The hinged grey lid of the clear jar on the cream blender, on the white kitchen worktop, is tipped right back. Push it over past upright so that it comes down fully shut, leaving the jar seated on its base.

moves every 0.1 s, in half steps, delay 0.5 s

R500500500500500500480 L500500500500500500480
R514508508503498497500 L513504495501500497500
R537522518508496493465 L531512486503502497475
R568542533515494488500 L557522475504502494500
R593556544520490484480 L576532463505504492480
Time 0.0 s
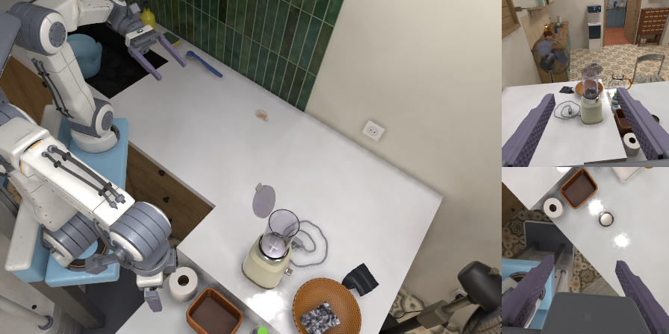C554 R476682303500600500513500401080e415623343 L468667444572528437435496424080e403624418

R611566551523488481500 L590538454505502492500
R620570554524488478480 L593542446504502494480
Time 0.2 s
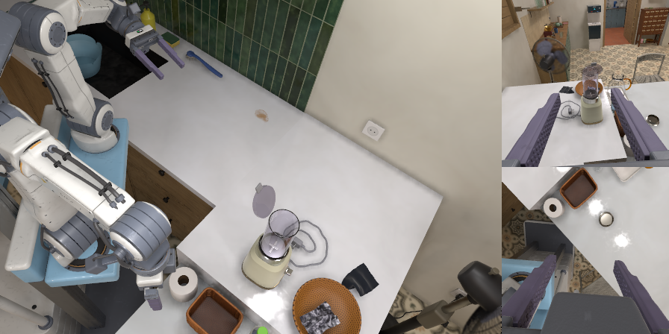C554 R476682303500600500513500401062e415623343 L468667444572528437435496424060e403624418

R624570552525490476500 L594542442503502497500
R628570551525490476500 L590544437504502499500
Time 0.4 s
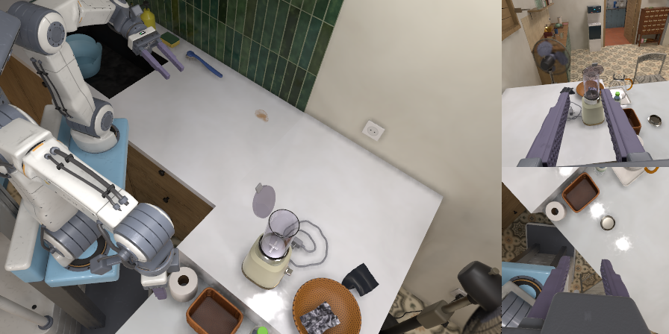C554 R481685305503600503515503401040e417623342 L473669442572528436434498425040e402624419

R629568548523490476500 L586546434
R630566546524488478500 L585548430503500503500
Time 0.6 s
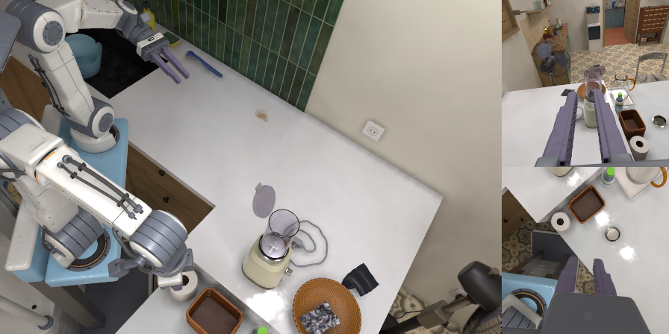C554 R487689308506599508517507402020e419623341 L478671439572527436433500425020e402624420

R631566543524488478500 L579550426504500505500
R630566541524488478500 L576552423505500507500
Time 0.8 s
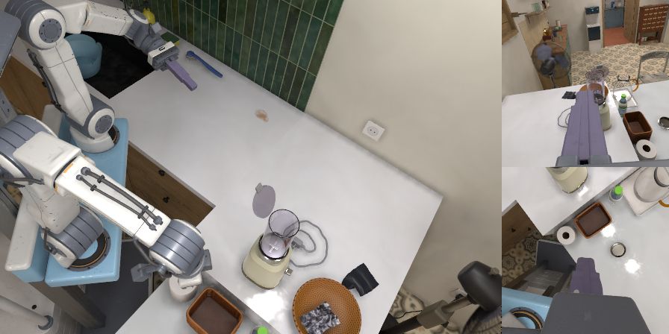C554 R497695312511598515521512403000e424623338 L486675435572527436433502426000e401624422

R630564541523490476500 L571554420505500509500
R630564541523490476500 L567556417506500511500
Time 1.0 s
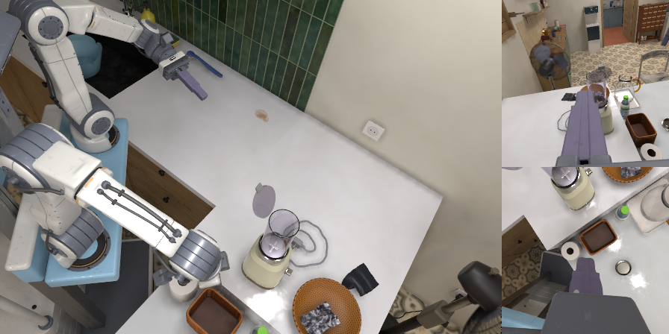C554 R508701317517596522525518405000e431624335 L493678429571527435432503427000e402623426

R629564544523490476500 L562558415507502512500
R627566544525488476500 L557560413509502514500
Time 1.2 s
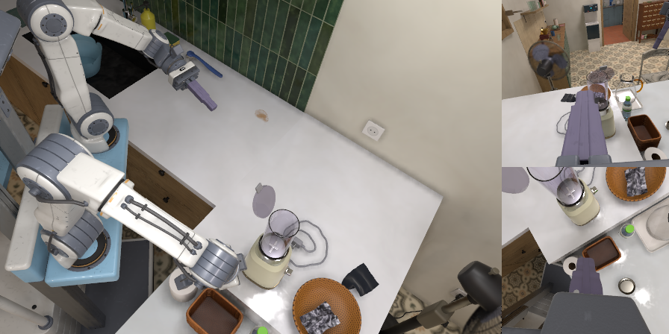C554 R518706320521593529530522407000e438625331 L500682424571528435432503427000e404623429

R624568552525488476500 L550564411510502515500
R618570559527488475500 L545564409513502517500
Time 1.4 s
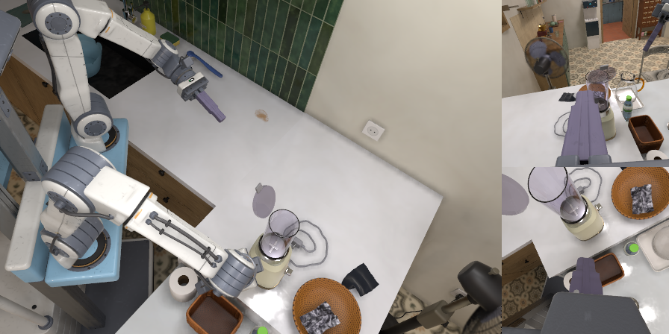C554 R529712324525590536534527410000e447628328 L506687417570530435432503427000e408623432

R607570569527488475500 L538566407513502517500
R591570579527488475500 L532564409514504516500
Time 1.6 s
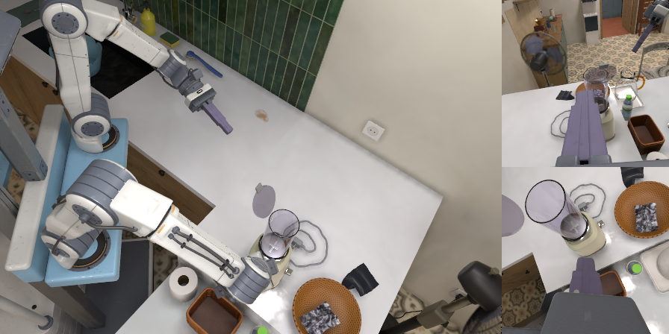C554 R540717327530585543539530413000e456633325 L512691410569534436431502427000e412623434

R570562579523490476500 L524558421514504514500
R545550571518492480500 L517548436513504512500
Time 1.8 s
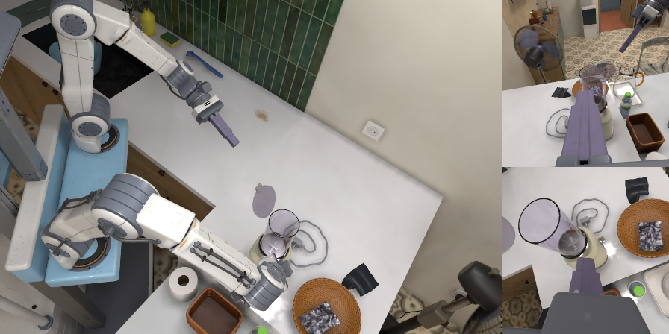C554 R550723331533580550544534417000e465638323 L516696403567538436431501428000e418623434

R525532550514496486500 L510534458508502510500
R513516529
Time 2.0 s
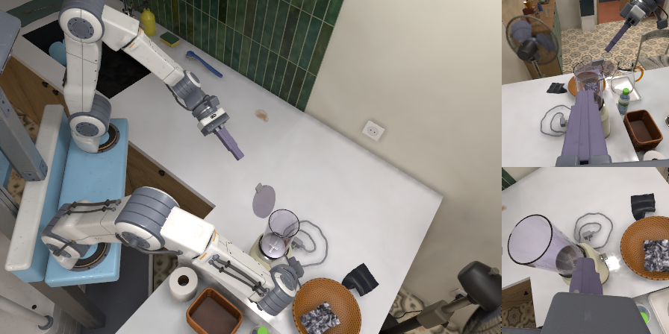C554 R562730337537572559550538422000e477649321 L521703393564545438430500428000e426625432

L501508491
R501502504
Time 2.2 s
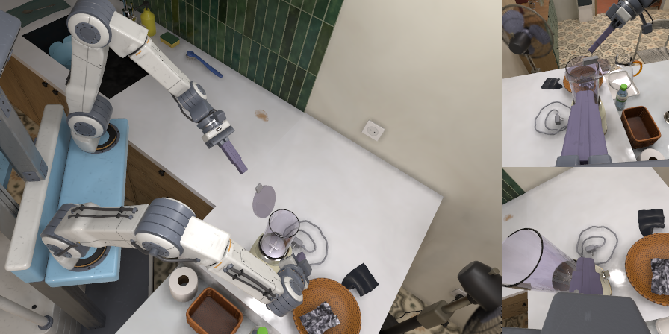C554 R567734342539567564554539426000e480653321 L523707388562549439429500429000e428625431

hold
hold
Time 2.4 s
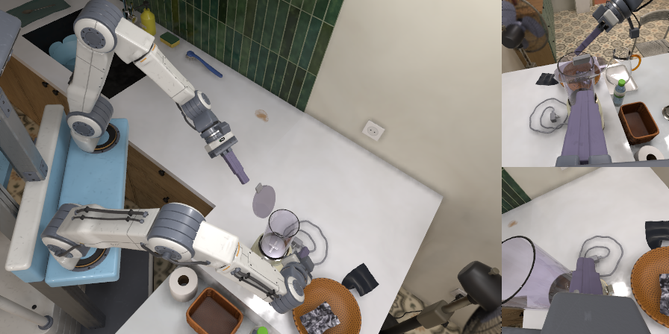C554 R571739348540561568558540429000e485658321 L524711383559553440429500430000e432627429

R485500510500498500500 L511502494502500499500
R469500520 L523504487
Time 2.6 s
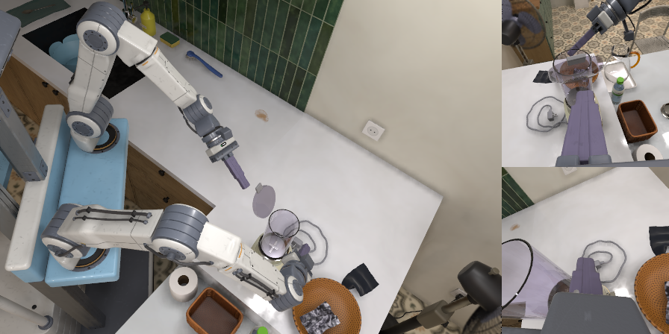C554 R572740350541559569559541430000e487661322 L524713381558555440429500430000e434627428

R463500527 L532502482
R466500523 L534498481
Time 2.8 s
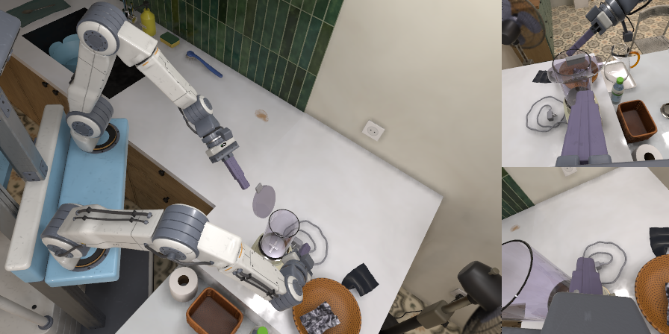C554 R572740351542559570559541430000e487661322 L524713381558555440429500430000e434627428

R477500517 L532488482
L531480480
